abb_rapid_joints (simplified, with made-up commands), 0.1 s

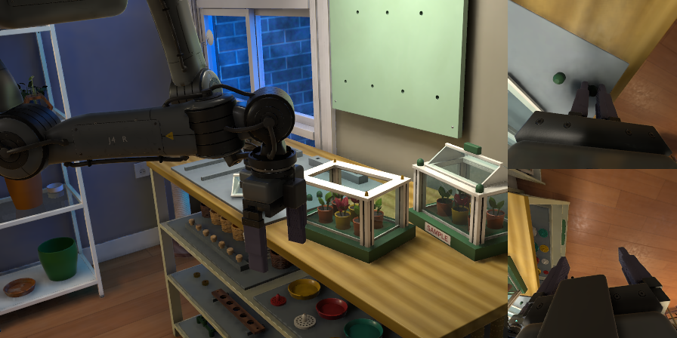R joints 16 -10 -30 79 -2 -98 34, 463 22 254, 0 0 -100, 0 -100 0, 94. L joints 11 -1 105 68 22 -62 46, 16 567 24, 0 0 -100, -14 -99 0, 18. Torso joints 731. Base. Camera 910 -600 643, -58 75 -32, 80 59 -7
T_ROB_R: MoveAbsJ [16.0,-10.0,-30.4,79.1,-2.3,-97.9,34.1], v10, fine, tool0;
T_ROB_R: g_MoveTo 94.0;
T_ROB_L: MoveAbsJ [10.9,-0.8,105.5,67.8,22.5,-62.1,46.2], v10, fine, tool0;
T_ROB_L: g_MoveTo 18.0;
Set_torso [731.4];
Set_base [0.0,0.0,0.0];

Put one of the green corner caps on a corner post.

T_ROB_L: g_MoveTo 0.0;
Set_base [-0.1,0.0,0.0];
